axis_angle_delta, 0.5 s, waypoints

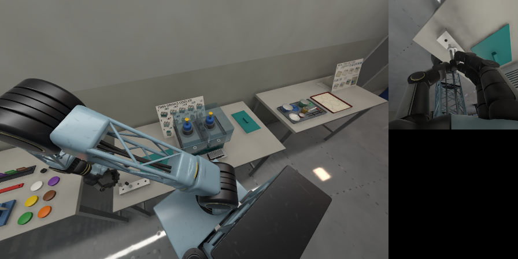R 502 376 176, -20 -27 -94, 51 -85 13, 13, tips 0 -18 176, 30 10 176, 0 18 179, -30 108 171. Base. Camera 0 158 992, 49 -39 -78, -62 -79 0

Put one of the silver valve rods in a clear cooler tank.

position: 0.5 -9.7 9.6; rotation: -0.01 0.00 -1.00 14.9; gripper: 0.0; thumb: 0.0 0.6 -0.2; index: 0.0 0.0 0.0; middle: 0.0 -0.9 -0.3; ring: 0.0 0.0 0.0
base: 0.0 0.0 0.0
